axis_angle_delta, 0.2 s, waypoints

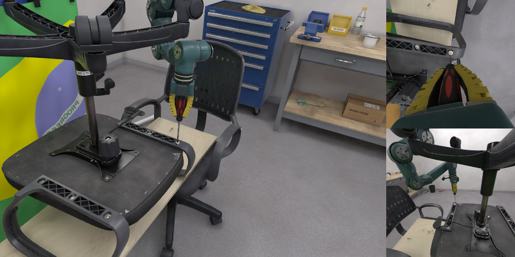R 116 -161 896, -1 -7 -100, 91 40 -4, 14. Base. Camera 529 -955 1425, -34 76 -55, 89 45 7

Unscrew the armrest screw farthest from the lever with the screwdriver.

position: 0.0 0.0 0.0; rotation: 0.00 0.00 -1.00 29.0; gripper: 0.4
base: 0.0 0.0 0.0
